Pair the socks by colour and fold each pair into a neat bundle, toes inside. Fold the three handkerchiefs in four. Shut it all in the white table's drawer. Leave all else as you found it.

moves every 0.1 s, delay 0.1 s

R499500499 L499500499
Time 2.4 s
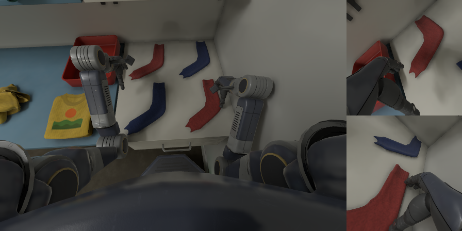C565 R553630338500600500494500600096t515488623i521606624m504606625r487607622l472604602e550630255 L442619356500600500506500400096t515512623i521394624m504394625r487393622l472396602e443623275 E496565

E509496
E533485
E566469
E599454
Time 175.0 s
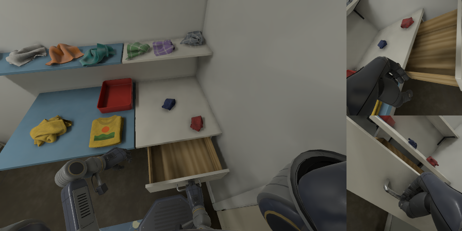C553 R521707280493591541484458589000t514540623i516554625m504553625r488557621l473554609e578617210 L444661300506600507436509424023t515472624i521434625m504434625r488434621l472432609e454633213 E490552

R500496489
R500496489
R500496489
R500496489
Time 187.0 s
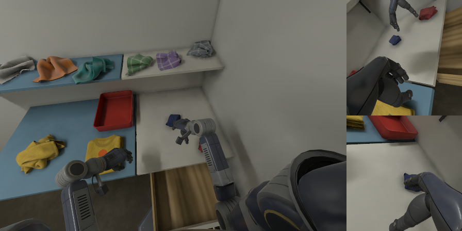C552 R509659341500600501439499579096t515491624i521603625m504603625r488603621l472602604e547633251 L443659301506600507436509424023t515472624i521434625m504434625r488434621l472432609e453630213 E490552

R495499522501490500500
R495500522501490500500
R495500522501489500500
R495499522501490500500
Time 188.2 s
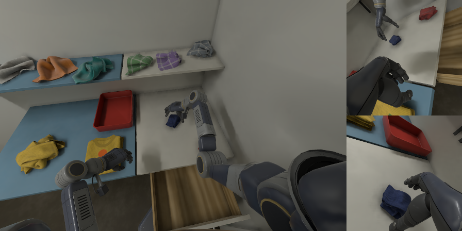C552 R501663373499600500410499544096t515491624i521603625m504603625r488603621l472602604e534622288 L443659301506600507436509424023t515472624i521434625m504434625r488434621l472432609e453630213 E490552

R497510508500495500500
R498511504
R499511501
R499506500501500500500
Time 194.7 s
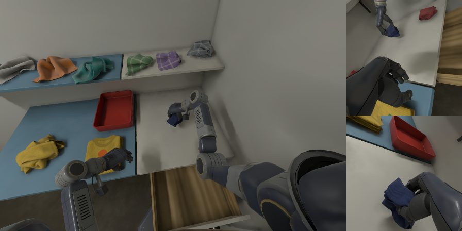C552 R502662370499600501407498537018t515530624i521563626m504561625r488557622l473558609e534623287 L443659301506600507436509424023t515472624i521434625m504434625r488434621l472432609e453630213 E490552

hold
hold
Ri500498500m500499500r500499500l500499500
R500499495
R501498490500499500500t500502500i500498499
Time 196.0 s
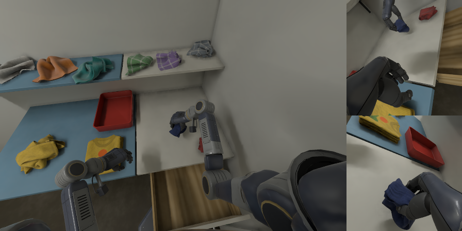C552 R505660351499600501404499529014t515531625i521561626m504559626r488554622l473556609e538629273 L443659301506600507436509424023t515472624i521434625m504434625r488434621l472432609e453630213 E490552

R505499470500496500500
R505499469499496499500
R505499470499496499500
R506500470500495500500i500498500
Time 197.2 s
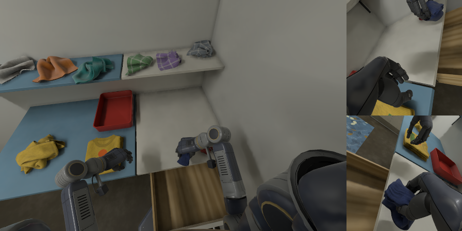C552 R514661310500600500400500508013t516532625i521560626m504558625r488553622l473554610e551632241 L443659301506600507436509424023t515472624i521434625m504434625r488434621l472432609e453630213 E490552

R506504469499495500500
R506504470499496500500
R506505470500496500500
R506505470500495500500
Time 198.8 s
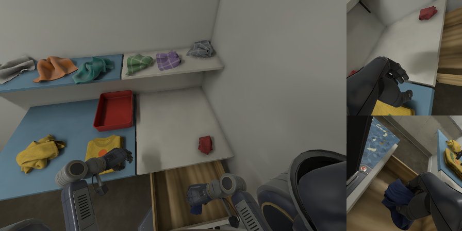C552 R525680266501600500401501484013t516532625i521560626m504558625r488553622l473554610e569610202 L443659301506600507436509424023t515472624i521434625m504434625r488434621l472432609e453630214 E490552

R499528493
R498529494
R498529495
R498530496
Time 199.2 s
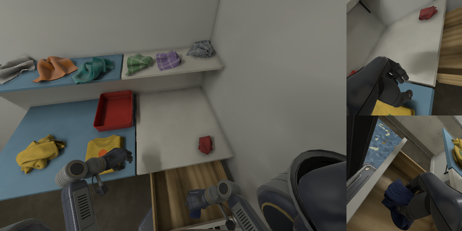C552 R525693262500600500402500483013t516532625i521560626m504558625r488553622l473554610e569611203 L442659301506600507436509424023t515472624i521434625m504434625r488434621l472432609e453630214 E490552

R496528497
R494525498
R493521498
R493516498
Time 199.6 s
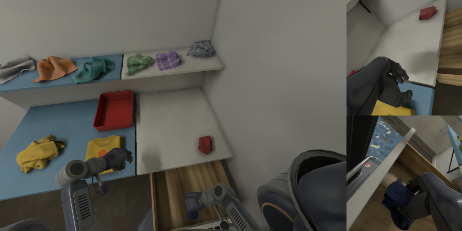C552 R523707261500600500402500483013t516532625i521560626m504558625r488553622l473554610e568615207 L442659301506600507436509424023t515472624i521434625m504434625r488434621l472432609e453630214 E490552

R494510498
R497505499
R499501499
hold
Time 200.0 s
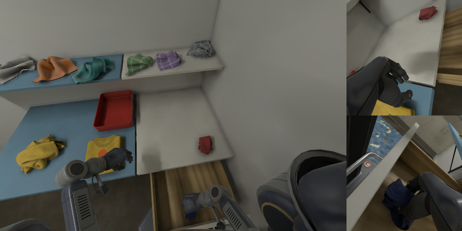C552 R522710261500600500402500483012t516532625i521560626m504558625r488553622l473554610e567617209 L443659301506600507436509424023t515472624i521434625m504434625r488434621l472432609e453630214 E490552

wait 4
R499501499
R499503499
R499504499
R499504499
R499504499
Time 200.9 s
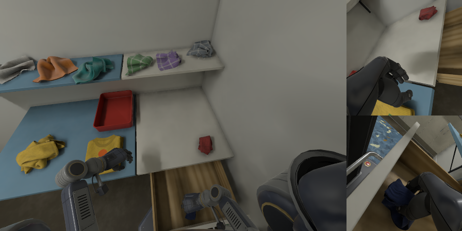C552 R521711261500600500402500483012t516532625i521560626m504558625r488553622l473554610e567617209 L443659301506600507436509424023t515472624i521434625m504434625r488434621l472432609e453630214 E490552

R499504499
R499504499
R498504499
R499503499
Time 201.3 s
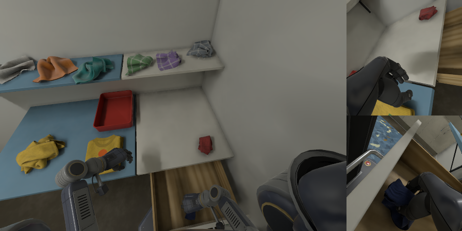C552 R521713261500600500402500483012t516532625i521560626m504558625r488553622l473554610e566618210 L443659301506600507436509424023t515472624i521434625m504434625r488434621l472432609e453630214 E490552

R499502499
hold
hold
hold
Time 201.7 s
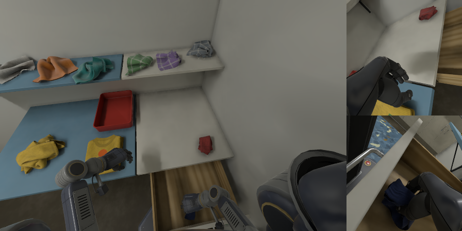C552 R521714261500600500402500483012t516532625i521560626m504558625r488553622l473554610e566618210 L443659301506600507436509424023t515472624i521434625m504434625r488434621l472432609e453630214 E490552

hold
R500498499t499500500i500502500m500502500r499504501l499504501
R500496499t499487501i500515501m500516502r499515502l496517503
R500496499t499473501i500526501m500530501r499534501l498533500
R500497499t500471499i500527499m500532499r500536499l501529498
Ri500520498m500521498r501525498l502520496
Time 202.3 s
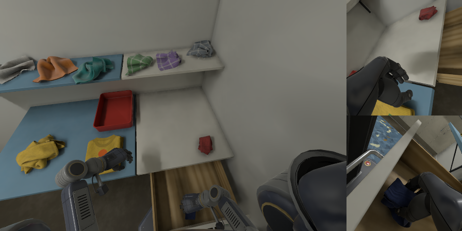C552 R521713261500600500402500483038t515520626i521573627m504573627r487568624l469571612e567618210 L443659301506600507436509424023t515472624i521434625m504434625r488434621l472432609e453630214 E490552

Rr501512498l502512496
R499500499
hold
hold
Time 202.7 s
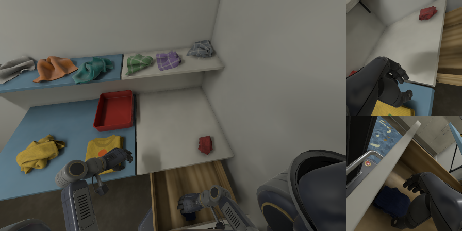C552 R521712261500600500402500483078t515501624i521593625m504594625r487594622l472593608e567618209 L443659301506600507436509424023t515472624i521434625m504434625r488434621l472432609e453630214 E490552

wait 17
R500501499
hold
hold
hold
R499497500 L505500501500502500500t500509500i500490500m500491500r500490500l500490500
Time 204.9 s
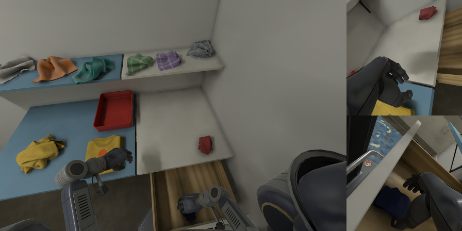C552 R521713261500600500402500483079t515500624i521593625m504594625r488594622l472595607e567618209 L443659301506600507436509424023t515472624i521434625m504434625r488434621l472432609e453630214 E490552

R499495500 L513500505500504500500t500518500i500482500m500483500r500487501l500482500
R500493499 L519500507500505500500t500525500i500475500m500477500r500481501l500480499
R500491498 L523500509500506501500t500527500i500474500m500474500r500475500l500478495
R499489499 L527500511499507501500t500522499i500479500m500478500l500482493
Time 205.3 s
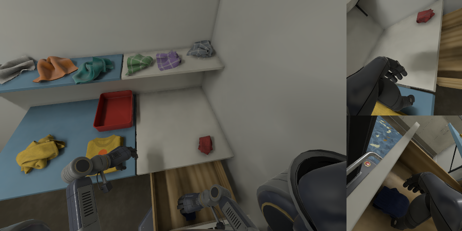C552 R521711261500600500402500483079t515500624i521593625m504594625r488594622l472595607e567617209 L448659304506600507432509427056t515488624i521417625m504418625r487420622l472415610e451630214 E490552

R499489499 L529500511499508500500m500486500r500485499
R499489499 L530500511500509500500r500491499
R499488499 L530499511500508501500
R499489499e498498497 L530499511500508500500
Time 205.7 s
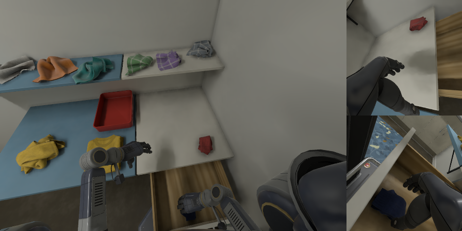C552 R521706261500600500402500483079t515500624i521593625m504594625r488594622l472595607e568615207 L461659309505600505424507436096t515510624i521396625m504397626r487398622l473400605e448632219 E490552

R499490499 L531500511500508500500
R499489499 L531500510500508500500
R500489499 L530500510500508500500
R500490499 L530500510500508500500
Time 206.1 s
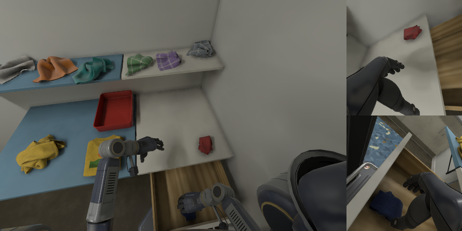C552 R521701261500600500402500483079t515500624i521593625m504594625r488594622l472595607e568613205 L475659314505600503416506446096t515510623i521396625m504396626r487395621l473400605e445633228 E490552

R499490499500501500500 L531500509500508501500
R499491499500502500500 L532500509500508500500
R499491500500503500500 L533500510500507500500
R499490501500504500500 L534500510500507500500
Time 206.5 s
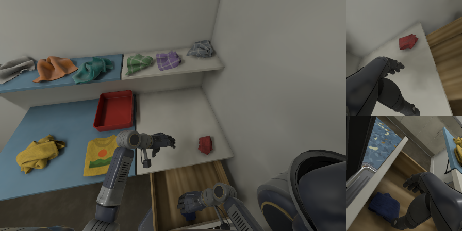C552 R521696260500600500401500484079t515500624i521593625m504594625r488594622l472595607e568612203 L489659319504600502410505457096t515510623i521396625m504396626r487395621l473400605e444633238 E490552

R499490501500503500500 L535500510500507500500
R499491501500503500500 L535501510500507500500
R500491502500503500500 L535501510501507500500
R499491503500503500500 L535501509501507500500
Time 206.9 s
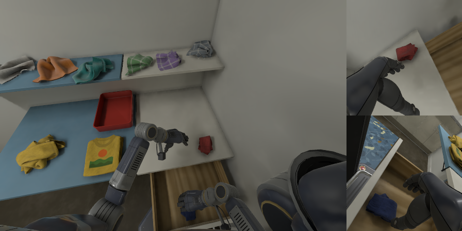C552 R521692261500600500401500489079t515500624i521593625m504594625r488594622l472595607e568610201 L503659323503600501406504465096t515510623i521396625m504396626r487395621l473400605e445631251 E490552

R499492503500504500500 L535501509500507500500
R499492504500504500500 L534502509500507500500
R499491504500503499500 L533502509500507500500
R499491504501503499500 L531502508500507500500
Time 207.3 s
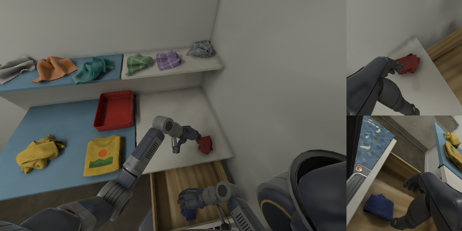C552 R521688263500600500400500494079t515500624i521593625m504594625r488594622l472595607e567609200 L519660328503600501403503476096t515510623i521396625m504396626r487395621l473400605e450627263 E490552

R499492504500503500500 L529503506501507500500
R499492505500503500500 L528503505501507500500
R499492506500504500500 L525503505500507500500
R500492506500505500500 L522504504500507499500
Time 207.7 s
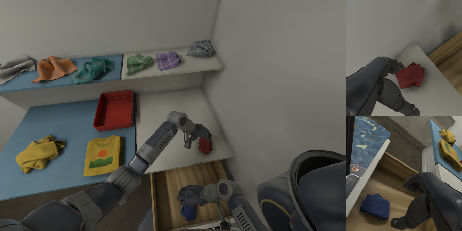C552 R521684266500600500400500499079t515500624i521593625m504594625r488594622l472595607e566609199 L535662332501600500401501488096t515510623i521396625m504396626r487395621l473400605e458621273 E490552

R500492507500505500500 L519506503500507499500
R500493509500507500500 L515510502501506500500
R499494511501509500500 L512513501501505500500
R500496510501508500500 L509513500500504500500
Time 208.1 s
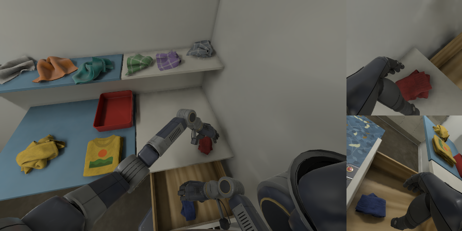C552 R521680270500600500400500508079t515500624i521593625m504594625r488594622l472595607e564609199 L544665334501600500400501499096t515510623i521396625m504396626r487395621l473400605e465614279 E490552

R500497507500506500500 L505510500500503499500
R499498503 L502506499
R499499500
hold
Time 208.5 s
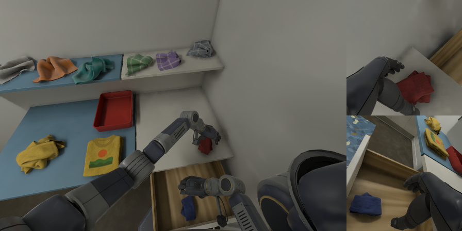C552 R521679273500600500402500517079t515500624i521593625m504594625r488594622l472595607e562610199 L547670335502600500400502504096t515510623i521396625m504396626r487395621l473400605e469611281 E490552

hold
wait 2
L498499498
L498498497
hold
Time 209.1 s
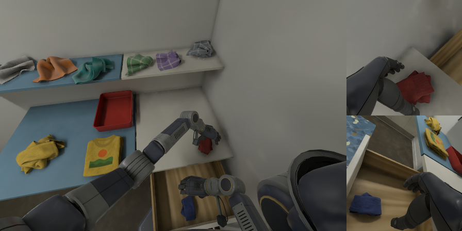C552 R521679273500600500401500517079t515500624i521593625m504594625r488594622l472595607e562610199 L547670335502600500400502504096t515510623i521396625m504396626r487395621l473400605e469611281 E490552

hold
hold
L498505499
L498510499
L499512498
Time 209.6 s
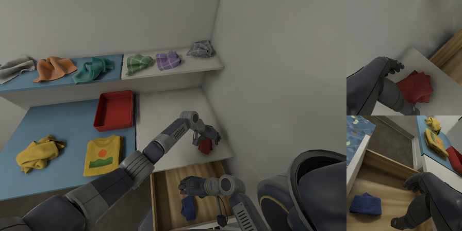C552 R521679273500600500401500517079t515500624i521593625m504594625r488594622l472595607e562610199 L547671335502600500400502504096t515510623i521396625m504396626r487395621l473400605e468611281 E490552

L499511498
L499511498
L499510499
L498506499
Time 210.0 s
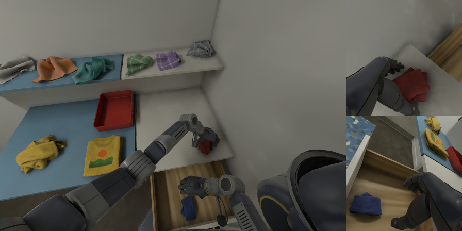C552 R521679273500600500401500517079t515500624i521593625m504594625r488594622l472595607e562610199 L547676335502600500400502503096t515510623i521396625m504396626r487395621l473400605e470610281 E490552

L498501498
hold
hold
Lt500492501i500505501m500503500r500505500l500505502
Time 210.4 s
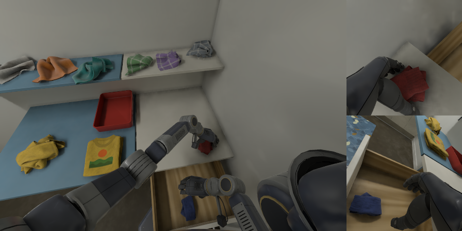C552 R521679273500600500401500517079t515500624i521593625m504594625r488594622l472595607e562610199 L547678335502600500400502504096t515510623i521396625m504396626r487395621l473400605e471610281 E490552

Lt500485501i500513501m500511500r500513500l500512505
Lt500486501i500512500m500511500r500513500l500512504
Lt500489500i500509499m500511500r500512500l499513501
Lt500489500i500509500m500512500r500513500l500509500
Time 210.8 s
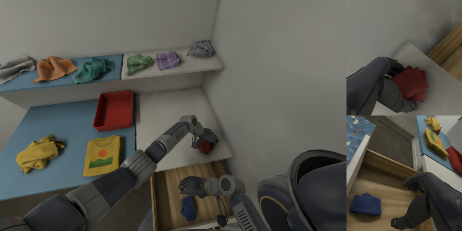C552 R521679273500600500401500517079t515500624i521593625m504594625r488594622l472595607e562610199 L546678335502600500400502504073t515496625i521409626m504406626r487408621l473414610e471610281 E490552

Lt500488500i500512500m500512500r500512500
Lt500489500i500512500m500512500r500512500l500507499
Lt500490500i500511500m500512500r500512500l500503500
Lt500499500i500501500m500505500r500505500
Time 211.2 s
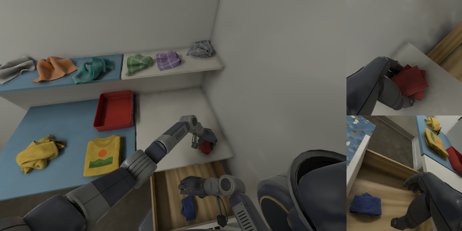C552 R521679273500600500401500517079t515500624i521593625m504594625r488594622l472595607e562610199 L546678335502600500400502504050t515485625i521421626m504419626r487421621l473422610e471610281 E490552

Lt501485497i500509499m500505499r500504500l500502500
Lt502469491i499518496m500508498r500504500l500505500
Lt504459484i499524493m500512496
Lt503470487i499519494m500512497r500506500l500506500
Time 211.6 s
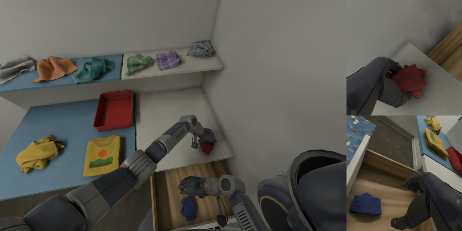C552 R521679273500600500401500517079t515500624i521593625m504594625r488594622l472595607e562610199 L546678335502600500400502504024t516469622i521432625m504428625r487428622l473427609e471610281 E490552

Lt501488495i500511497r500507500l500507500
Lt500496500i500508499m500504501r500507500l500506500
Lt499502502i500506500m500502501r500506500l500505500
Lt499504503i500504500r500504500l500504500
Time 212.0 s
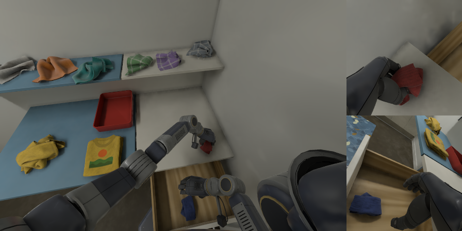C552 R521679273500600500401500517079t515500624i521593625m504594625r488594622l472595607e562610199 L547678335502600500400502504005t517457620i521438624m504436624r487437622l472435610e471610281 E490552

Lt499504502r500504500l500504500
Lt499504502i500502500r500503500l500504500
Lt499504501i500501500m500501500r500503500
Lt499504501m500501501
